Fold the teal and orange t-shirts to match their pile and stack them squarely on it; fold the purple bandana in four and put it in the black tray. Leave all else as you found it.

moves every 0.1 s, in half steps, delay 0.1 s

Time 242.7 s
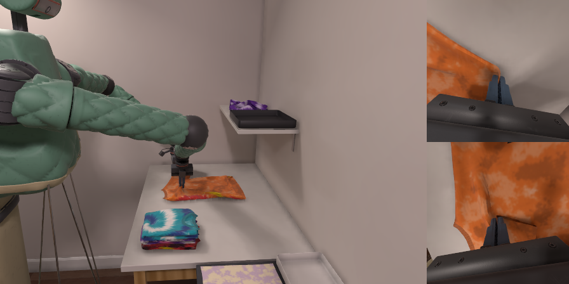C516 R460673622497599517599501514002e478568497 L448675668500600499480501598003e345546681

R498484502e488516507
R498474504
R500464502
R500462500
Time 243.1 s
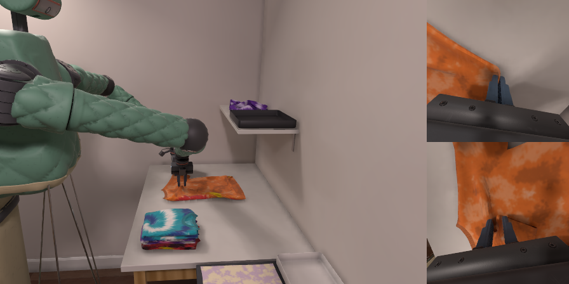C516 R460669623497599517599501514020e478567496 L448675668500600499480501598003e345546681

R502474498
hold
hold
R498496498
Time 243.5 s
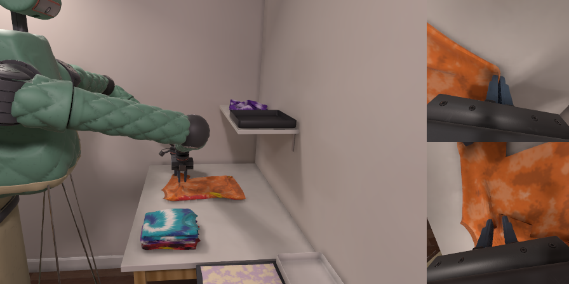C516 R461666623497599517599501514020e479565496 L448675668500600499480501598003e345546681

R498496496500500500520
R505492490500496498500
R515490481500490496500
R524486470500484494500
R531484461499480492500
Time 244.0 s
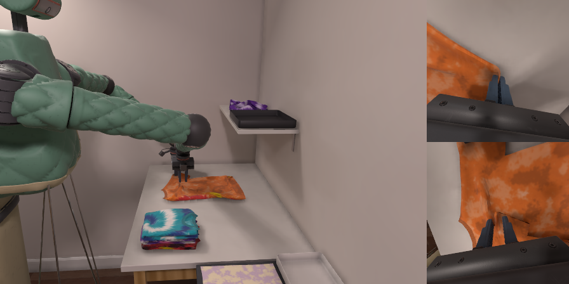C516 R463664621498599516598499519020e481563493 L448675668500600499480501598003e345546681

R541482455499474492500
R548480450499470490500
R550480450497470488500
R552482452497468488500
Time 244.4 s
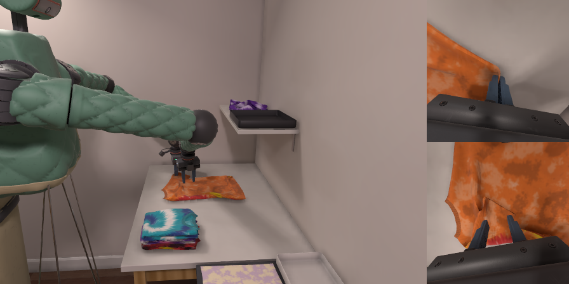C516 R473661611502599516592492538040e488557485 L448675668500600499480501598003e345546681

R553484458497468488500
R551488464497468488500
R552492470497468490500
R552496476495468490500 L498494498
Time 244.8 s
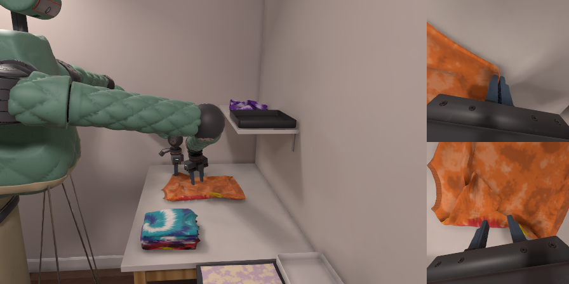C516 R484659603507599515579486559040e491552478 L448675668500600499480501598003e345546681

R552496478493468490500 L500478494502500500500
R555496480491468491500 L499458490
R555496480491468493500 L501448484504500500500
R551496482491468493500 L502448474506500502500
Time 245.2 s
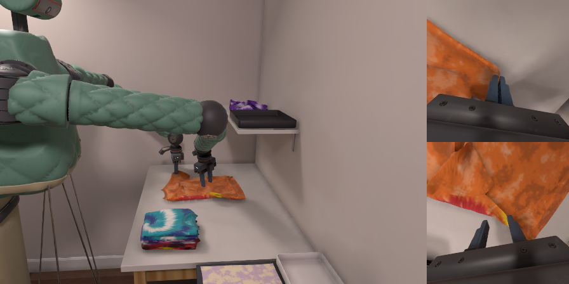C516 R496659599510599512561485578040e492550477 L448670667500600501480500598003e342543682

R555498482491468491500 L503448466506500502500
R557500484491468491500 L505450460508500501500
R555502486491468493500 L506456451510500501500
R555502488491468493500 L508462445510500503500
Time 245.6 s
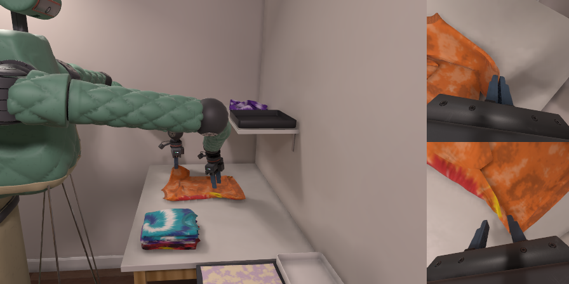C516 R509659596513599508540487591040e493549477 L449660659499600506480494598003e342542682

R557502490493468490500 L507466439512500503500
R559502489493468490500 L509472435512500503500
R558504492491468493500 L509478433512500503500e550524496
R560508495491468493500 L511484429514500503500e556526496
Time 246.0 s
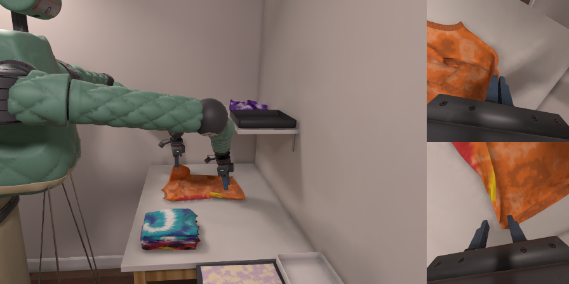C516 R522661594517598506515491598040e492550478 L451653646497599515480485597003e348545682

R558510500491468491500 L511490429514500501500
R558510500491468491500 L508498427514500503500
R552508502493472492500 L507506429514500503500
R544508501495478492500 L509512433514500503500
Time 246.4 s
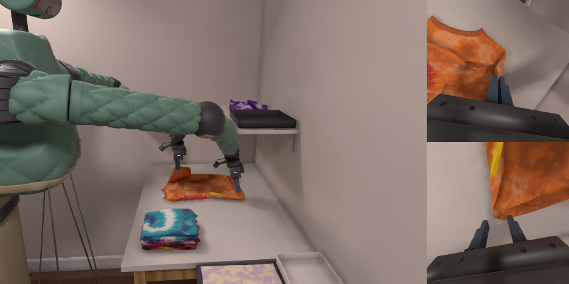C516 R535664594522598504491498600040e489553483 L454652632495597525480474595003e359552680

R524504502498486494500 L507518435512500503500
R508498499 L507522441512500501500
L506528449510500501500e563540479
L504534454510500501500
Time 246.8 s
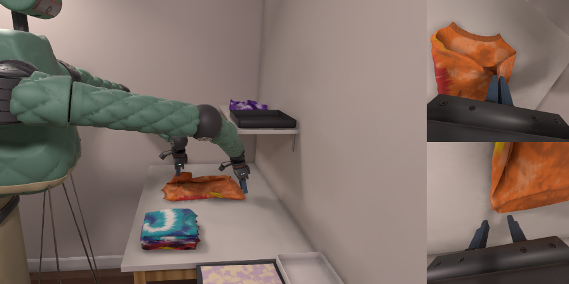C516 R540665595524597504483500598040e488554484 L456657619494594534481465592003e372561676

R498496498500500500500 L505538461508500501500
L502540470506500502500
R496496498 L500536480
L499534486502500500500
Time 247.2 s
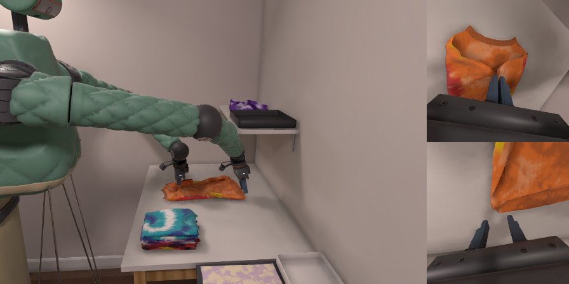C516 R540665595524597504483500598040e488554484 L457666611493592539481460590003e380568672

L499524492
L500516494
hold
L498500498
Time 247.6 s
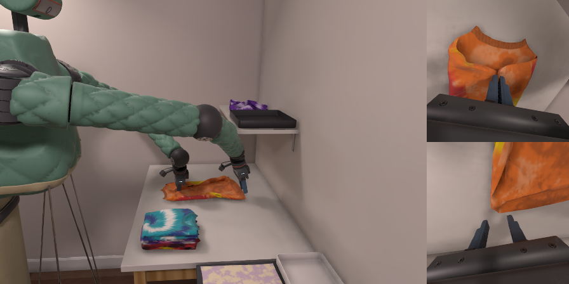C516 R540665595524597504483500599040e488554484 L457672610493592540481460590003e381571671

hold
hold
hold
Re487538511
Re484562501
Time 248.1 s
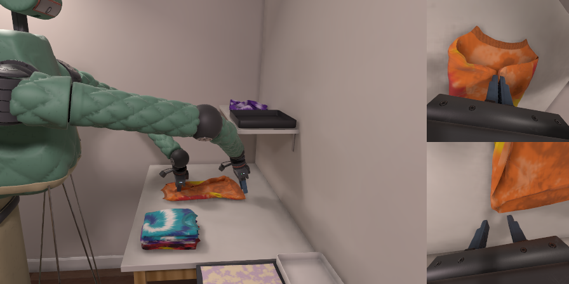C516 R540665595524597504483500599040e488556484 L457672610493592540481460590003e381571671

Re482574497
Re478576498
Re476574504
Re472572506
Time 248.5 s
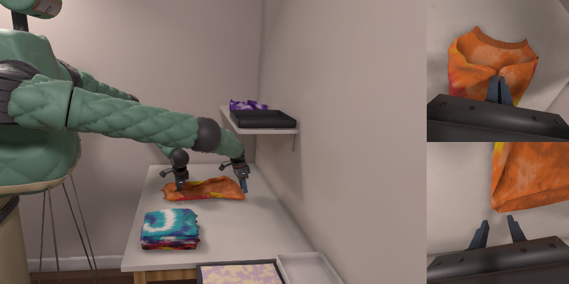C516 R540665595523597504483500599040e487569479 L457672610493592540481460590003e381571671

Re471566512
Re469564516
Re465562517
Re464562521
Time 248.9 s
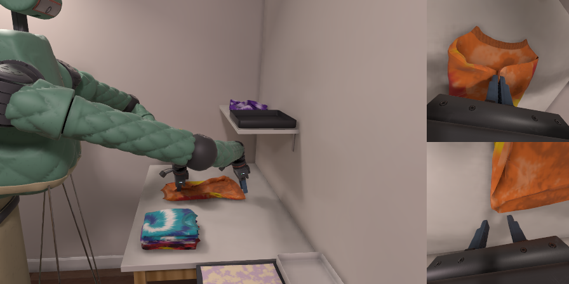C516 R540665595523597504483500598040e483582476 L457672610493592540481460590003e381571671

Re466550523
hold
hold
hold
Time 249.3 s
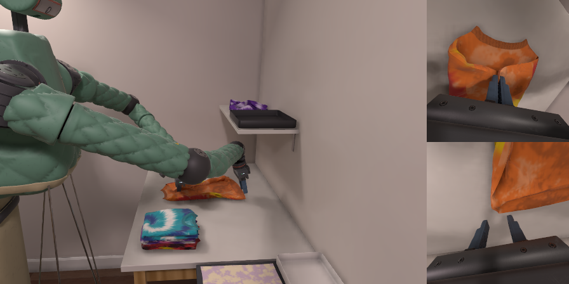C516 R540665595523597504483500599040e479588476 L457672610493592540481460590003e381571671

hold
L499496492
L501496486
L500496480
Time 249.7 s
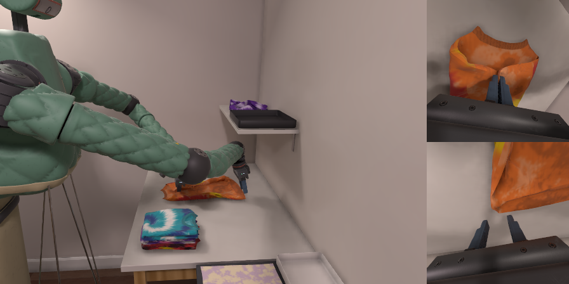C516 R540665595524597504483500599040e480588476 L458672609493592540481460590003e382571671

L502496476
L502498476
L502498476
L500496480
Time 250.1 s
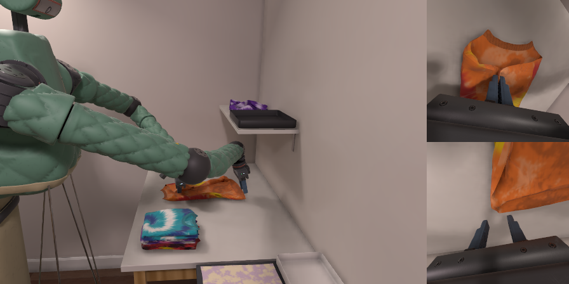C516 R540665595524597504483500599040e480588476 L458672604493592540481460590003e385574669

L501496484
hold
hold
hold
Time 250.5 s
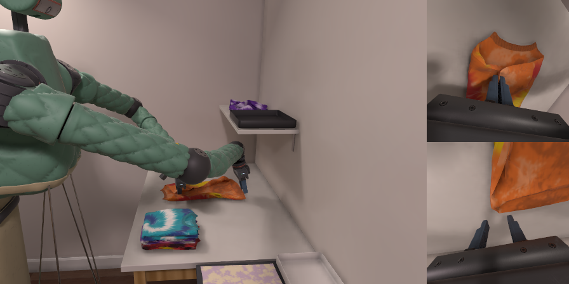C516 R540665595524597504483500599040e480588476 L459672602493592540481460590003e386575669

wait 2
L499496490
L501496484
L501498486
hold
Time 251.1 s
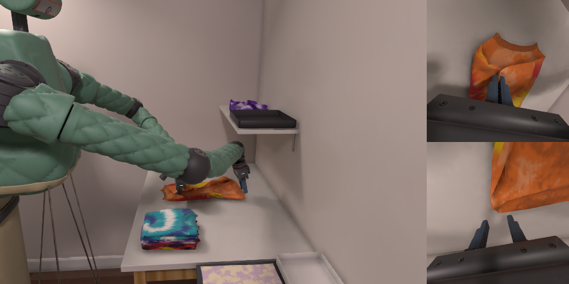C516 R540665595524597504483500599040e480588476 L459672600493592540481460590003e387575668

hold
L498496498
Le510496497
L498496498502500500519
L500494496
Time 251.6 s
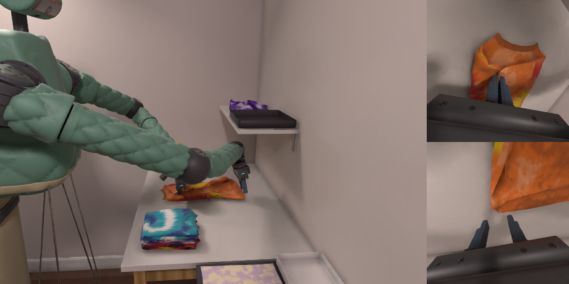C516 R540665595524597504483500599040e479588476 L459672600493591540481460590003e388575668

L500492494
L500492494
L499492492
L501492490
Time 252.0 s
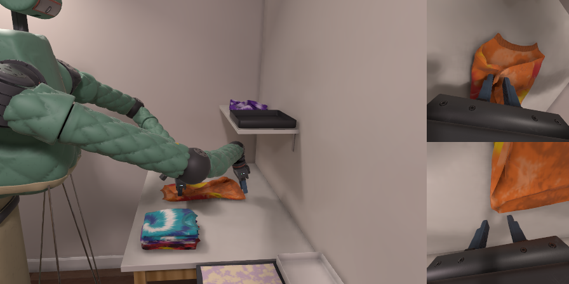C516 R540665595524597504483500599040e479588476 L459671600493591540481459589022e388575667

L501494486
L501496482
L500494478
L502490476
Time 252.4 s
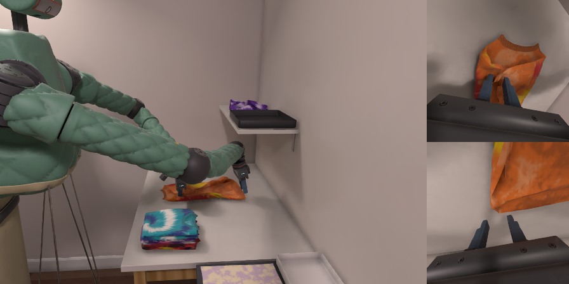C516 R540665595524597504483500599040e479588476 L460671597493591540481459589022e390576666

L502488476
L502482478
L501474482
L499466488
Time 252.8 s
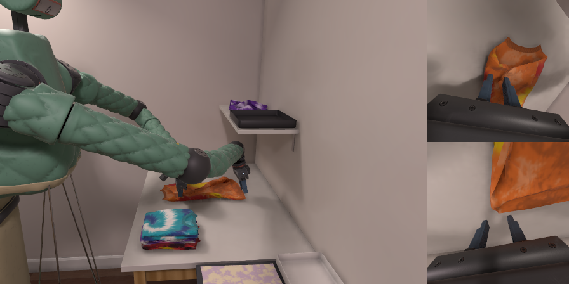C516 R540665595524597504483500599040e479588476 L461668592493591540481459589022e393577665

L499470492
L500482496
hold
hold
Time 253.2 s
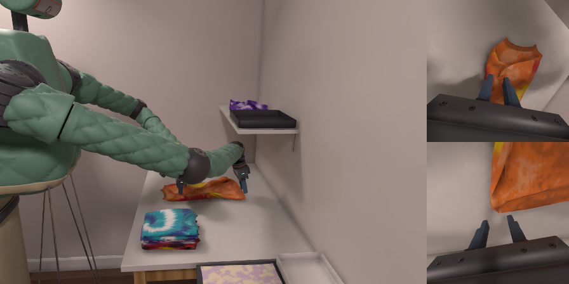C516 R540665595524597504483500599040e479588476 L461663591493591540481459589022e393576665

hold
hold
hold
L498498496
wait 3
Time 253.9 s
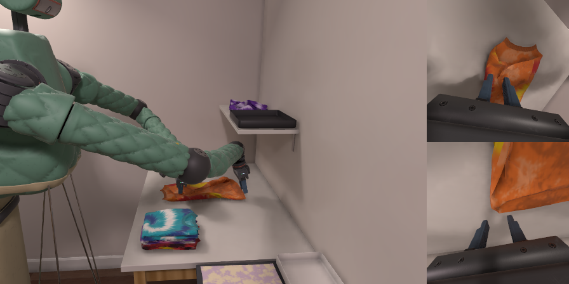C516 R540665595524597504483500599040e479588476 L461664591493591540481459589022e393576665

L507494510498500498518
L516490521496500496500
L523486532494502494500
L531482542490502495500e481470517
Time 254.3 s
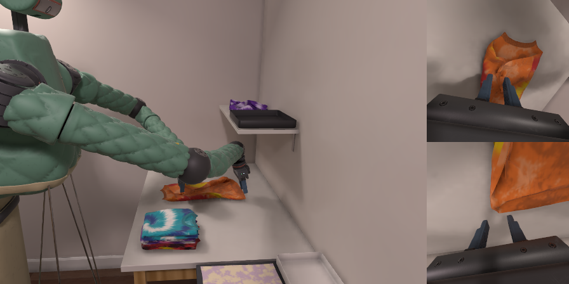C516 R540665595524597504483500599040e479588476 L464662595495593538481462591040e390574667

L543480557487502493500e476464522
L551480566487504491500
L554482570487504491500
L558482570485504491500
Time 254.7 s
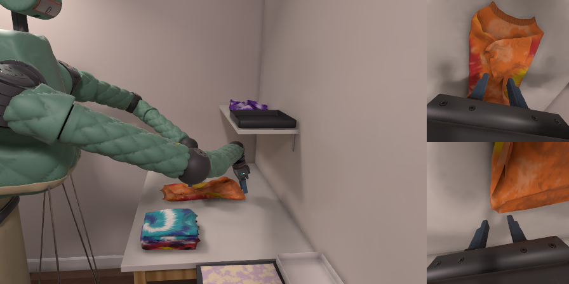C516 R540665595524597504483500599040e480588476 L475659610501596529481472594040e383566672

L557486564485504489500
L559490568487504489500
L559494564489506491500
L561496565491506491500e508492499
